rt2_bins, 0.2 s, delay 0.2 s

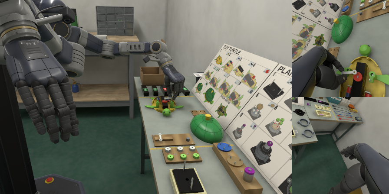R 494 -316 245, 0 0 -100, 89 -45 0, 96, tips 15 -12 123, 21 106 124, 4 106 125, -13 107 122, -28 104 102. L 585 327 53, 3 -5 -100, -86 51 -5, 0, tips 15 -37 124, 16 -58 125, 6 -44 69, -10 -41 61, -21 -40 55. Camera 755 -599 436, -28 88 -38, 95 32 3

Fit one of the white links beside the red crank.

0 128 128 128 128 128 128 0 128 128 128 128 128 128 128 128 128 128 128 128 128 128 128 128 128 128 128 128 128 255 128 128 128 128 128 128 128 128 128 128 128 128 128 128 128
